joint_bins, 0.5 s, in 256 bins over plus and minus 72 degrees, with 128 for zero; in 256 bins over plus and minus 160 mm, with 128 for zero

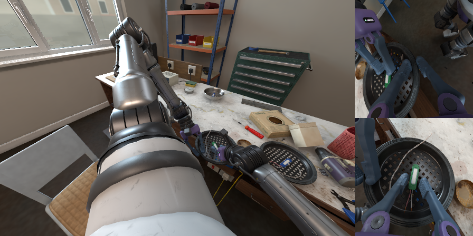R joints 66 -22 -96 68 -124 42 17, 349 346 24, 11 69 -72, 99 -16 0, 26. L joints 5 112 -61 126 -4 29 -154, 256 356 27, 24 -69 -68, -96 -8 -26, 13. Torso joints 176. Camera 65 81 495, 22 73 -64, 96 -29 0

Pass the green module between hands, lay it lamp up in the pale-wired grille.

130 129 129 132 128 130 130 83 128 128 128 128 128 128 128 0 128
